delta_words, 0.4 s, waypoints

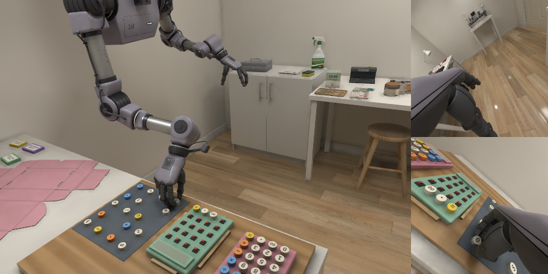R -135 551 744, 0 100 -1, -51 -1 -86, 19, tips 15 30 124, 22 63 125, 5 63 125, -11 40 66, -27 38 59. L 112 386 1453, 0 100 0, -92 0 40, 96, tips 15 12 123, 26 -105 124, 5 -106 125, -16 -106 122, -40 -102 103. Base. Camera 588, -3 42 91, 100 8 0

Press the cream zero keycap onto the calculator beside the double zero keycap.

R up 1 tipaway 0 close 18t501508498i500497499m500496499r500500498l500500498 L up 1 B500500500
